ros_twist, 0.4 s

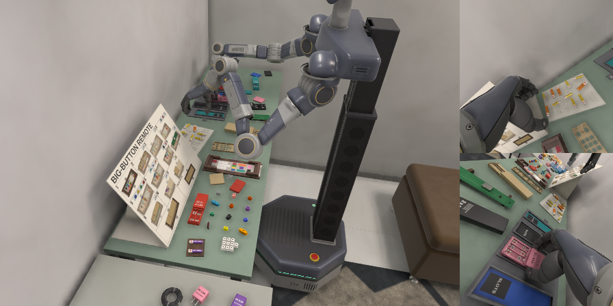R 552 -309 36, -1 1 -100, 1 100 1, 40, tips 15 18 124, 23 74 125, 6 74 125, -10 43 56, -22 42 51. L 534 108 200, 0 1 -100, -100 0 0, 60, tips 15 -9 124, 21 -84 126, 4 -84 125, -12 -85 122, -28 -87 109. Base. Camera 209 1210 915, 13 -76 -63, -98 -19 3

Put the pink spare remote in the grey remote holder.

right_twist: {linear: {x: -0.001, y: 0.001, z: -0.016}, angular: {x: 0.00, y: -0.01, z: 0.01}}
right_gripper: {position: 0.025}
right_thumb: {thumb_x: 0.000, thumb_y: 0.000, thumb_z: 0.000}
right_index: {index_x: 0.000, index_y: 0.000, index_z: 0.000}
right_middle: {middle_x: 0.000, middle_y: 0.000, middle_z: 0.000}
right_ring: {ring_x: 0.000, ring_y: 0.000, ring_z: 0.000}
right_little: {little_x: 0.000, little_y: 0.000, little_z: 0.000}
left_twist: {linear: {x: 0.000, y: 0.000, z: 0.000}, angular: {x: 0.00, y: 0.00, z: 0.00}}
left_gripper: {position: 0.060}
left_thumb: {thumb_x: 0.000, thumb_y: 0.000, thumb_z: 0.000}
left_index: {index_x: 0.000, index_y: 0.000, index_z: 0.000}
left_middle: {middle_x: 0.000, middle_y: 0.000, middle_z: 0.000}
left_ring: {ring_x: 0.000, ring_y: 0.000, ring_z: 0.000}
left_little: {little_x: 0.000, little_y: 0.000, little_z: 0.000}
cmd_vel: {linear: {x: 0.000, y: 0.000}, angular: {z: 0.000}}
